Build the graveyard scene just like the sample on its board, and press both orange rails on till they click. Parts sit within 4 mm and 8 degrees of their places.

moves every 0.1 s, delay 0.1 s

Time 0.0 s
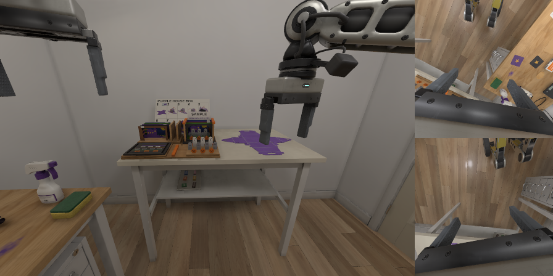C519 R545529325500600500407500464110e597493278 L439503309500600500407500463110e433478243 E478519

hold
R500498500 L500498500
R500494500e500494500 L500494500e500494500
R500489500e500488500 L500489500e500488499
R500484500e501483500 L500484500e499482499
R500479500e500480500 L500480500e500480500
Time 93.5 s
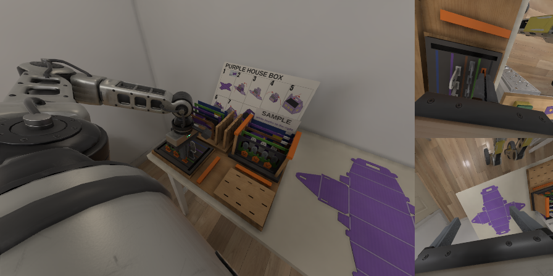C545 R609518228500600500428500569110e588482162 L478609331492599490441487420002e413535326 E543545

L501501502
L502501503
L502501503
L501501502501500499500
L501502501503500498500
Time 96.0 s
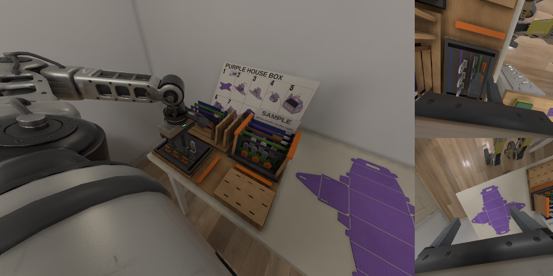C545 R609518228500600500428500569110e588482162 L478593331500600499441499419014e407531320 E543545

L509472508500490500500
L518485515500482500500
L525495521500474500506
L530500525500468500500e530505525
L532500527500466500500e532504524
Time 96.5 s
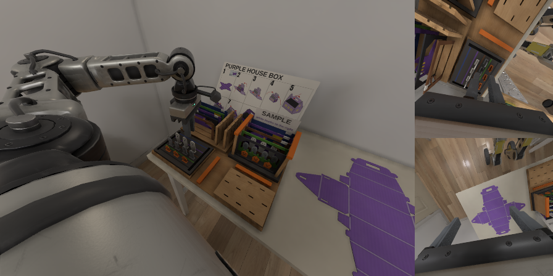C545 R609518228500600500428500569110e588482162 L487583338500600499470499405020e414532326 E543545

L532500527501466500500e533503521
L531500527501466500500
L532500527500466500500
L532500527500466500500
L531500527501466500500
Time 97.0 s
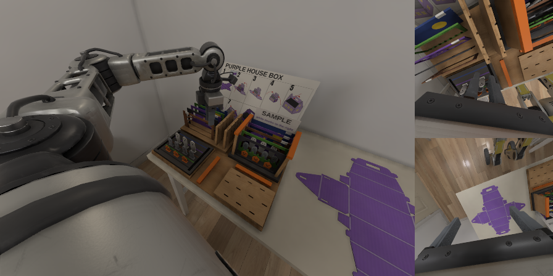C545 R609518228500600500428500569110e588482162 L504583353500600499534499406020e432534337 E543545

L530500526501467500500
L527501523501471500500
L523503519501476500500
L515505512501484499500
L507507506501492499500
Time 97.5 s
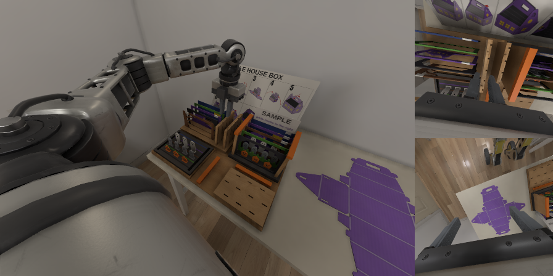C545 R609518228500600500428500569110e588482162 L519583365499600499578500437020e450535342 E543545

L502505502
hold
L500500500
hold
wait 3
L500504500
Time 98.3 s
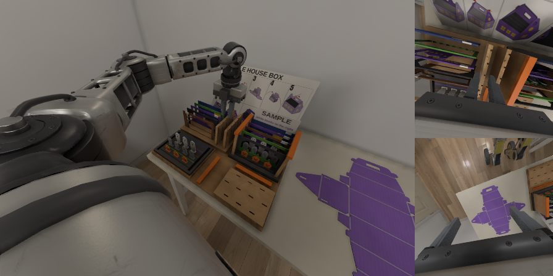C545 R609518228500600500428500569110e588482162 L520585366500600500580500441020e452536342 E543545

L499509500
L499516500
L499520500
L499518500
L500511500
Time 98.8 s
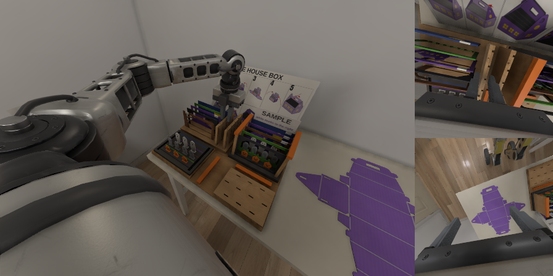C545 R609518228500600500428500569110e588482162 L520591366500600500580500440020e452538342 E543545

L500505500
hold
L500500500
L500500500499500500480
hold
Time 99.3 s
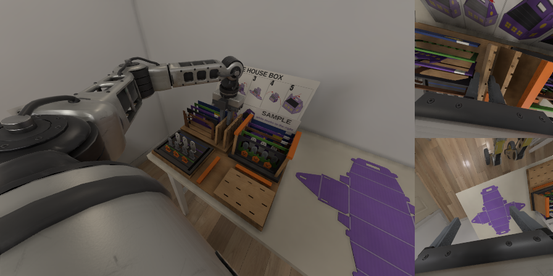C545 R609518228500600500428500569110e588482162 L520594366500600500580500440020e451540342 E543545

hold
hold
L500499500
L500494500
L500487500
L500479500
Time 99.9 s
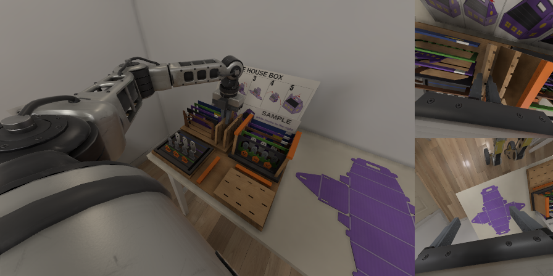C545 R609518228500600500428500569110e588482162 L520594366500600499580500440009e452539342 E543545

L500472500e500486501
L500462500
L499455500
L497454499
L490458499
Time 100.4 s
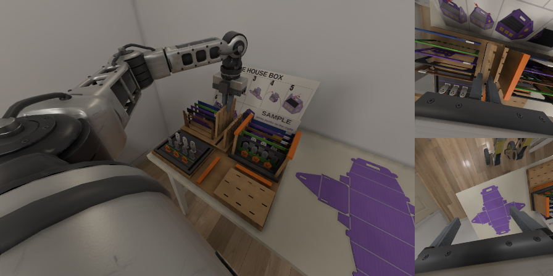C545 R609518228500600500428500569110e588482162 L519576366500600499580500440009e452532342 E543545

L476471498499500499500
L463485497
L454494497498500499500
L450499496498500498500
L448501496498500498500
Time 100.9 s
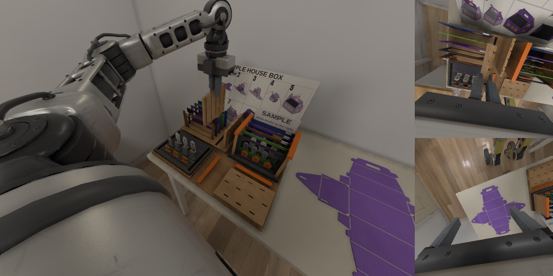C545 R609518228500600500428500569110e588482162 L504563365502600498580498440009e440529340 E543545

L448500496498500499500
L449499496498500499500
L449500496498500498500
L449500496498500498500
L451500496498500499500
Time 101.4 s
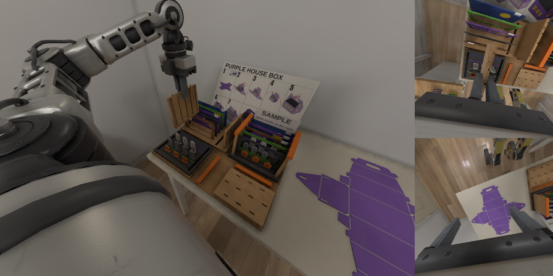C545 R609518228500600500428500569110e588482162 L476563363506600495580492441009e415530327 E543545

L458504497498500499500
L468510498
L480516499
L490521499
L497523500
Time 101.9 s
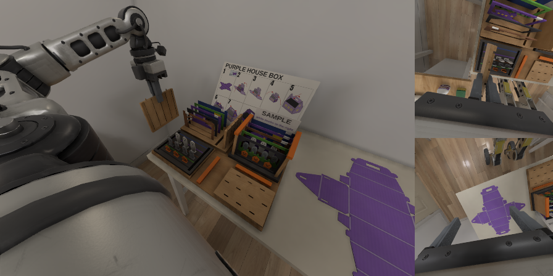C545 R609518228500600500428500569110e588482162 L456567362508599492580489441009e403529315 E543545

L500523500
L500523500
L500523500
L500523500
L500522500e499503500
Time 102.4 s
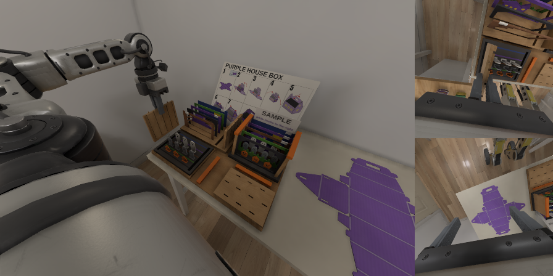C545 R609518228500600500428500569110e588482162 L455580361507599492580489441009e401529313 E543545

L500519500e500503501
L500514500e499502500
L500508500
hold
hold
